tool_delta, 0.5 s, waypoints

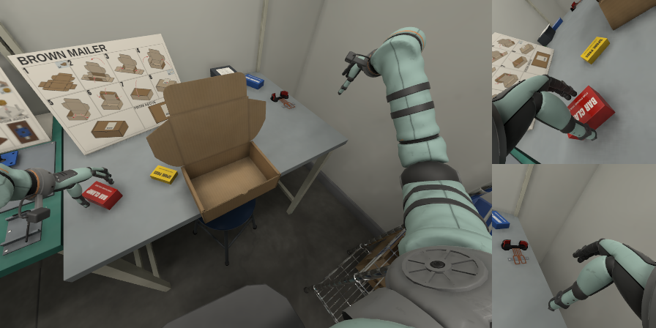R 344 258 581, -14 93 33, 38 -26 89, 79, tips 13 -6 104, 18 85 105, 3 85 105. L -374 455 248, 2 100 4, -36 5 -93, 65, tips 13 -1 106, 18 -78 106, 4 -81 105. Base. Head -22 40. Camera 1296, 6 77 63, 100 -8 0

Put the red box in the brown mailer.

R500500500500500500499t500500500i500499500m500500500 L500501519500500500482t501485500i500508500m500508500 B500500500
